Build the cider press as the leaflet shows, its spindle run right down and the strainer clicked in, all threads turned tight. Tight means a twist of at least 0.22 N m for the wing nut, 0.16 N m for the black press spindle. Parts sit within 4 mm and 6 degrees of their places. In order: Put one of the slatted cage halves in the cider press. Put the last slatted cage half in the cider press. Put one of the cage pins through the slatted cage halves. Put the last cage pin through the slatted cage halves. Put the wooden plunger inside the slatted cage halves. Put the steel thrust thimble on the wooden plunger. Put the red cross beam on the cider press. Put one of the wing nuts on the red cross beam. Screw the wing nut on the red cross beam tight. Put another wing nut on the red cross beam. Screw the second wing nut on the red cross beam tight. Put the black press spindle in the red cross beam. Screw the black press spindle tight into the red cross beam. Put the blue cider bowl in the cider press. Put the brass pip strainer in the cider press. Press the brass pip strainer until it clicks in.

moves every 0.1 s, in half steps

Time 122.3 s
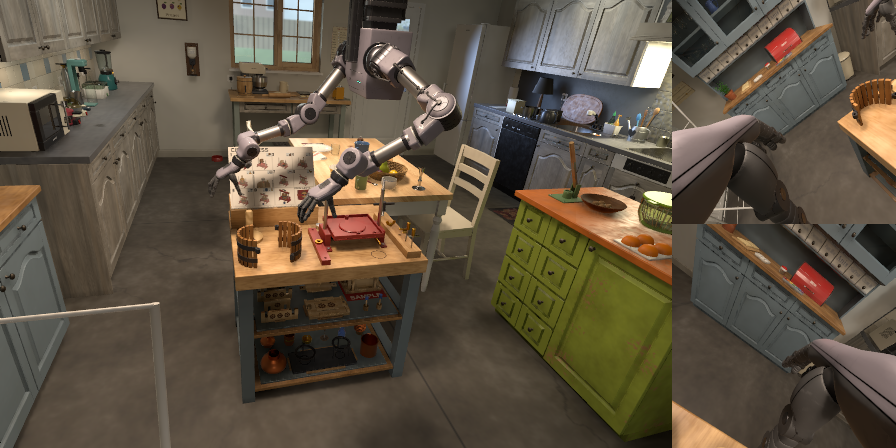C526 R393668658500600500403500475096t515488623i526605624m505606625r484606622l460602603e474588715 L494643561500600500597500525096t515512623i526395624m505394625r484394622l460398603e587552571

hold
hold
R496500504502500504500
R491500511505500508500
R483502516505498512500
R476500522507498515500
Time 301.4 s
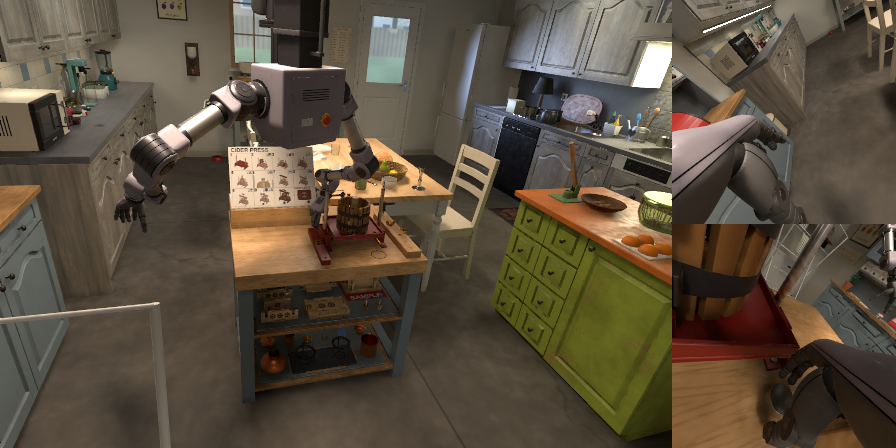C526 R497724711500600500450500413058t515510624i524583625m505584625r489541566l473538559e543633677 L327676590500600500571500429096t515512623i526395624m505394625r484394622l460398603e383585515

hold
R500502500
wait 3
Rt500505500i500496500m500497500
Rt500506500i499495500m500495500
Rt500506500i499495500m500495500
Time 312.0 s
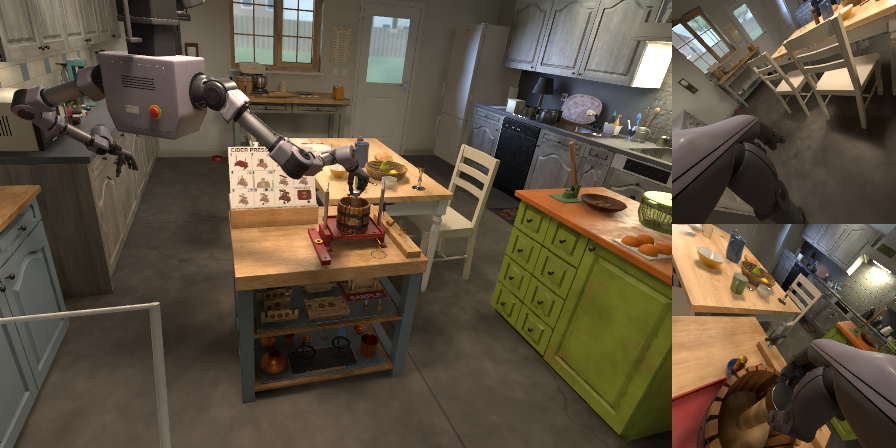C526 R535666684500600500571500571032t515523624i522569625m505570625r488543556l472540551e472610599 L255676729500600500473500404096t515512623i526395624m505394625r484394622l460398603e216585643

R498508498
R498510500
R498514500
R500516500
R502516500
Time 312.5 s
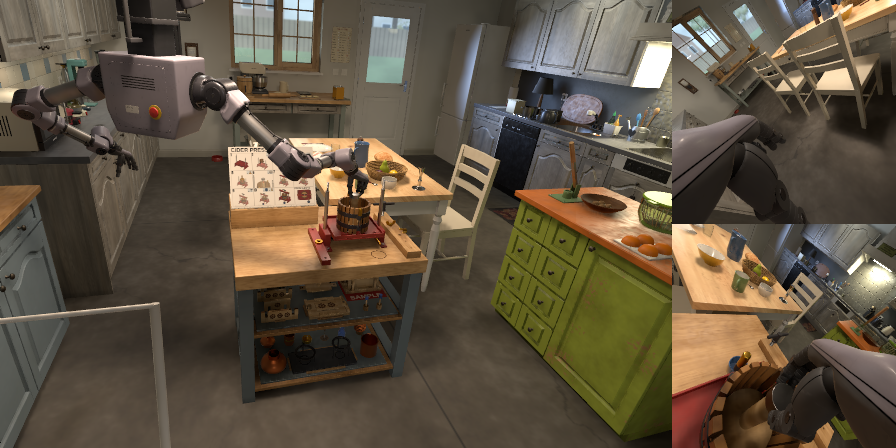C526 R534670684500600500571500571032t515523624i522569625m505570625r488543556l472540551e471612599 L255676729500600500473500404096t515512623i526395624m505394625r484394622l460398603e216585643

R502514500
R500512502
R500510500
R500506500498500500500
hold
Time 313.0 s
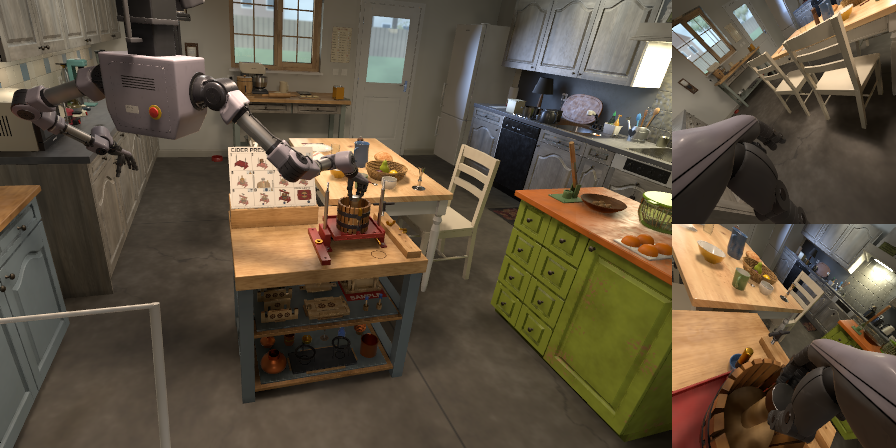C526 R535672684500600499571501571032t515523624i522569625m505570625r488543556l472540551e469614601 L255676728500600500473500404096t515512623i526395624m505394625r484394622l460398603e216585643

Rt504528491m500485495
hold
hold
R500502500t501514497i500493499m500492498
Rt499500500i500499500m500499500
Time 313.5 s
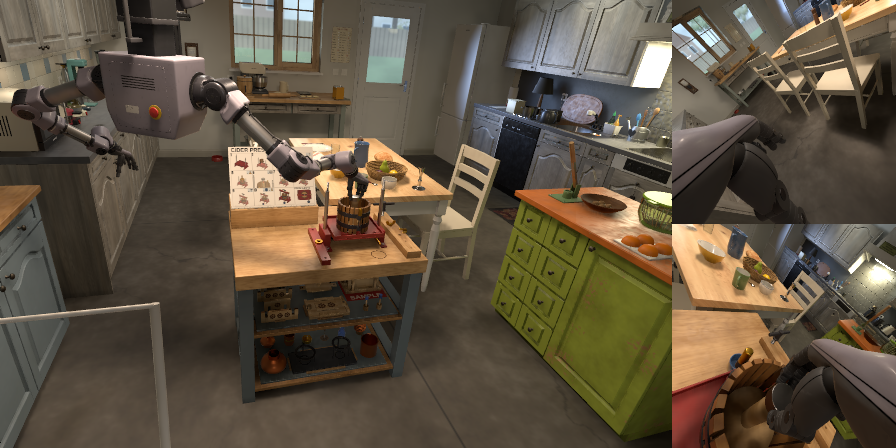C526 R535672684500600499571501571033t515522624i522569625m505570625r488543556l472540551e469614601 L255676729500600500473500404096t515512623i526395624m505394625r484394622l460398603e216585643

Rt499500500i500501500m500501500
Rt500500499
Ri500501500m500501500
Rt500499500i500501500m500501500
R500502500t500496501i500505500m500505500
Rt500492501i501509500m500509500r500498505l500499504
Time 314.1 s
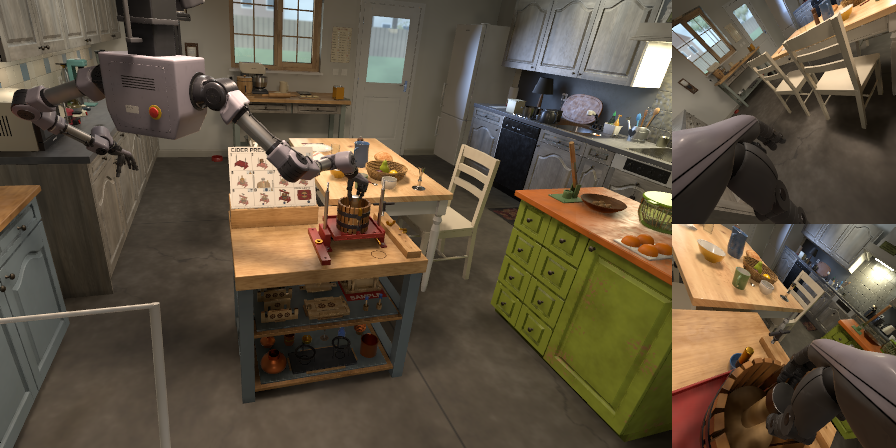C526 R535673684500600499571501571042t515518624i523574625m505575626r488542556l472540551e469614601 L255676729500600500473500404096t515512623i526395624m505394625r484394622l460398603e216585643

Rt500493500i501509500r500499505
Rr500499505l500499505
Rr500499505l500499504
R500496500i500501500m500501500r500499505l500499504
R500490500t500498500i500502500m500502500
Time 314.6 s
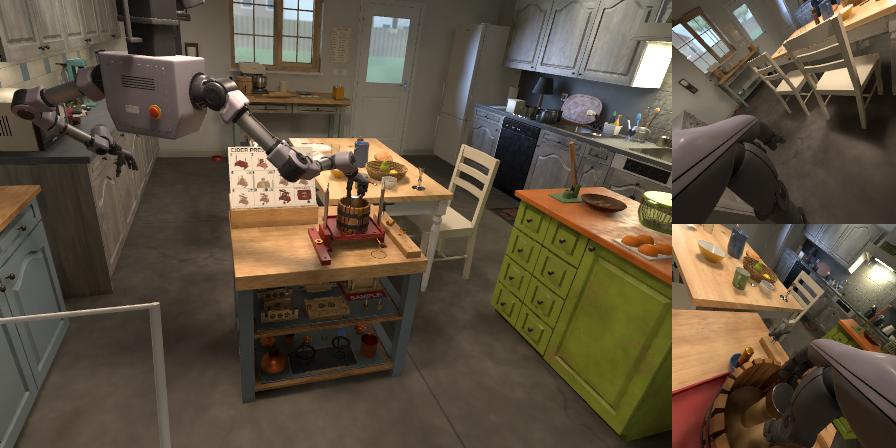C526 R535672684500600499571501571055t515512624i524581625m505582626r489540565l473538558e469614601 L255676729500600500473500404096t515512623i526395624m505394625r484394622l460398603e216585643

R496476496500500498500
R489462491500502496500l500500501
R474460480497506494500
R453470468497512490500
R432494456501522488500
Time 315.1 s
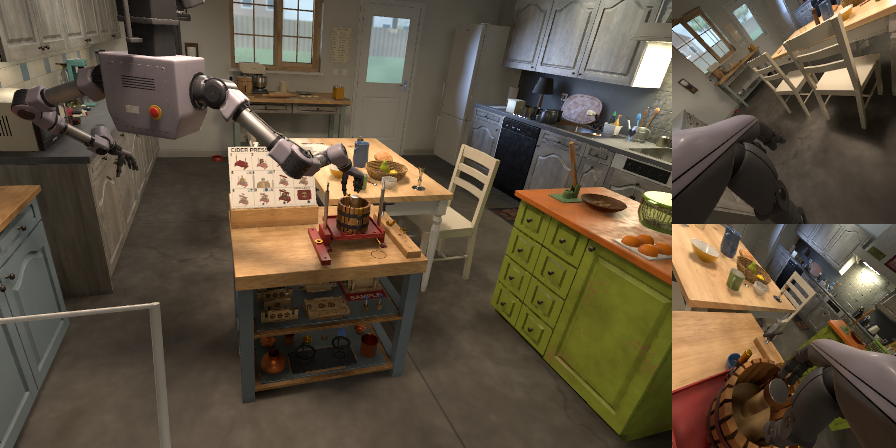C526 R528664679506600498575497566058t514510624i524583625m505583626r489540566l473538560e472607591 L255676729500600500473500404096t515512623i526395624m505394625r484394622l460398603e216585643

R419518449507532489500
R417540445513538493500
R421554449518542496500
R424564455518540498500
R424574461512536497500
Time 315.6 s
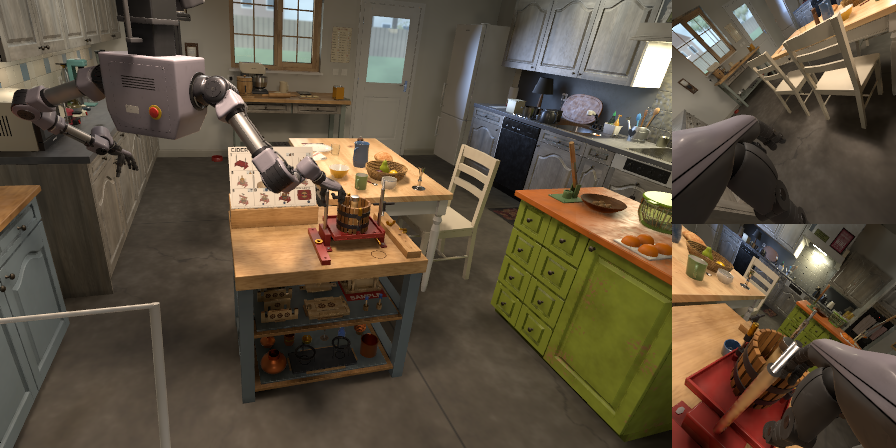C526 R507676666513599507592486536058t514510624i524583625m505583626r489540566l473538560e458616576 L255676728500600500473500404096t515512623i526395624m505394625r484394622l460398603e216585643

R431582466501532494500
R439588471489526491500
R448588477475518490500
R454592478463512491500
R460588484457508492500
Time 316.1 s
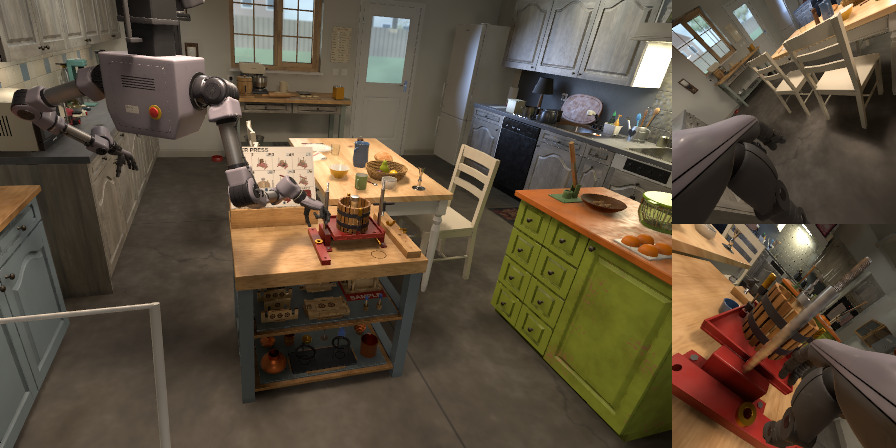C526 R492700658521597485596483521058t514510624i524583625m505583626r489540566l473538560e428636585 L255676728500600500473500404096t515512623i526395624m505394625r484394622l460398603e216585643

R467582487455506494500
R477560492463502495500
R487540493472500497500
R493524495484500499500
R496514498492500501500
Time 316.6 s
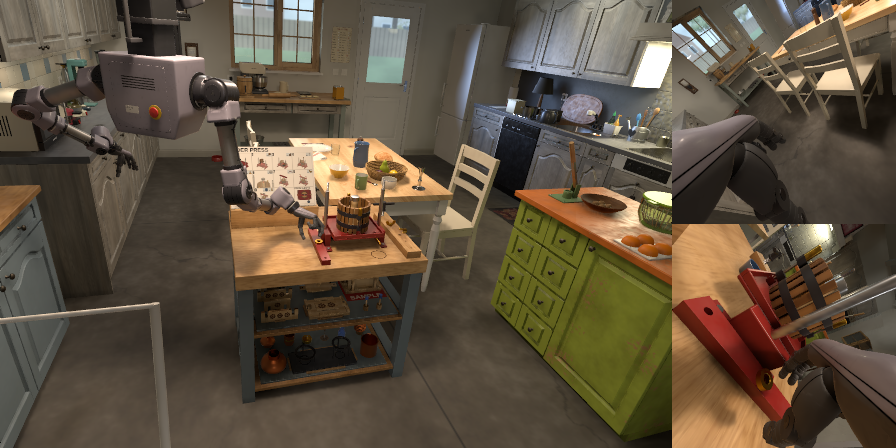C526 R488712655523589460596486523058t514510624i524583625m505583626r489540566l473538560e419642600 L255676729500600500473500404096t515512623i526395624m505394625r484394622l460398603e216585643

R498506500496500500500
hold
R500500498498500500500
hold
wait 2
R500502500
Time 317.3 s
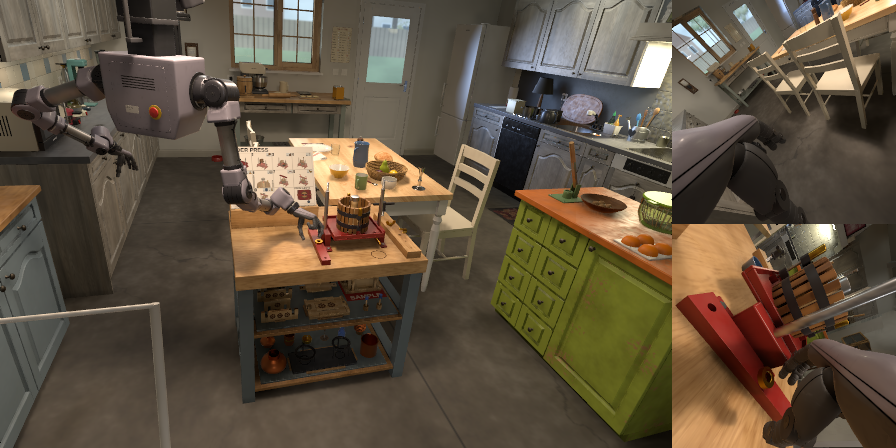C526 R487712655523588459596486524058t514510624i524583625m505583626r489540566l473538560e419642601 L255676729500600500473500404096t515512623i526395624m505394625r484394622l460398603e216585643

R500504500
R500508502
R502514502
R500520500
R500524500502498500500
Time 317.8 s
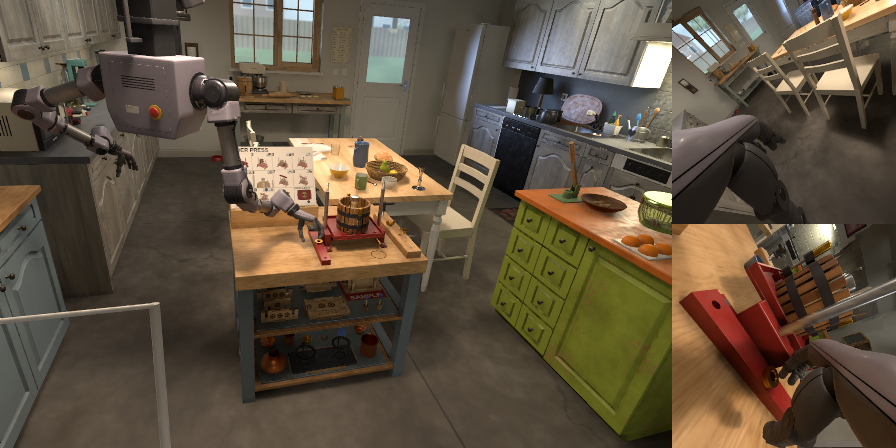C526 R488715655523588459596486524058t514510624i524583625m505583626r489540566l473538560e419642603 L255676729500600500473500404096t515512623i526395624m505394625r484394622l460398603e216585643

R498522500
R498518498
R492510499
R486504495
R475502492
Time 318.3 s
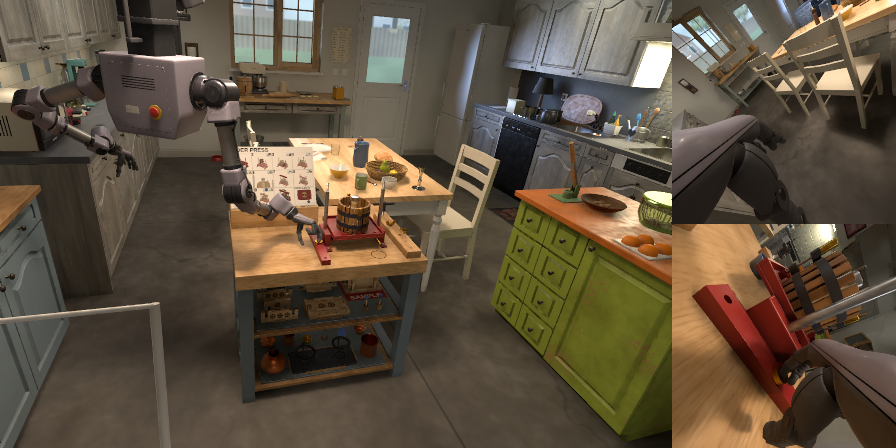C526 R486719655523588460596486525059t514510624i524586625m505583626r489540566l473538560e417643604 L255676729500600500473500404096t515512623i526395624m505394625r484394622l460398603e216585643

R467502491
R461502490i499494500
R457502490i499492500
R461502490i499491500
R467500491i499490500
